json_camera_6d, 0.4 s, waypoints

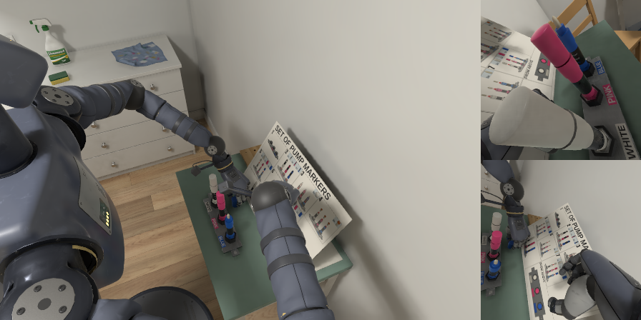R 85 133 786, 3 68 73, 35 -69 63, 28, tips 15 17 124, 15 77 125, 7 43 74, -10 40 66, -21 39 59. L -18 148 1095, 3 68 74, -70 -51 50, 11, tips 15 -27 125, 15 -63 126, 7 -44 74, -10 -40 66, -22 -39 60. Camera 929, -3 -68 -73
{"right": {"position": [0.085, 0.133, 0.786], "rotation": [-0.936, -0.240, 0.259, 0.352, -0.694, 0.628], "gripper": 0.028, "thumb": [0.015, 0.017, 0.124], "index": [0.015, 0.077, 0.125], "middle": [0.007, 0.043, 0.074], "ring": [-0.010, 0.040, 0.066], "little": [-0.021, 0.039, 0.059]}, "left": {"position": [-0.018, 0.148, 1.095], "rotation": [-0.716, 0.527, -0.459, -0.698, -0.514, 0.499], "gripper": 0.011, "thumb": [0.015, -0.027, 0.125], "index": [0.015, -0.063, 0.126], "middle": [0.007, -0.044, 0.074], "ring": [-0.010, -0.040, 0.066], "little": [-0.022, -0.039, 0.060]}}

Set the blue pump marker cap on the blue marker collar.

{"right": {"position": [0.085, 0.133, 0.786], "rotation": [-0.936, -0.241, 0.259, 0.352, -0.694, 0.628], "gripper": 0.028, "thumb": [0.015, 0.017, 0.124], "index": [0.015, 0.077, 0.125], "middle": [0.007, 0.043, 0.074], "ring": [-0.010, 0.040, 0.066], "little": [-0.021, 0.039, 0.058]}, "left": {"position": [-0.018, 0.144, 1.090], "rotation": [-0.716, 0.527, -0.458, -0.698, -0.514, 0.498], "gripper": 0.000, "thumb": [0.017, -0.043, 0.120], "index": [0.018, -0.046, 0.120], "middle": [0.007, -0.044, 0.071], "ring": [-0.010, -0.040, 0.064], "little": [-0.021, -0.039, 0.057]}}
